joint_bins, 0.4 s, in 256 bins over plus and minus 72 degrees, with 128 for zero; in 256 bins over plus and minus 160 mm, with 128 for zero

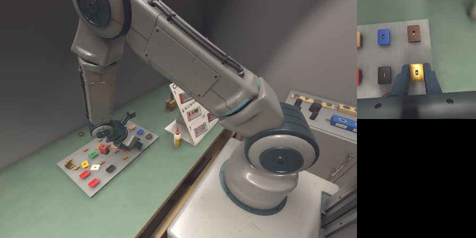R joints -19 51 -3 111 -49 39 -30, 511 17 39, 2 -53 -85, -100 -3 0, 22. Torso joints 585. Base. Camera 82 300 562, 46 -63 -62, -80 -60 1

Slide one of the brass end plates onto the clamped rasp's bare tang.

138 113 129 131 131 134 112 29 128 128 128 128
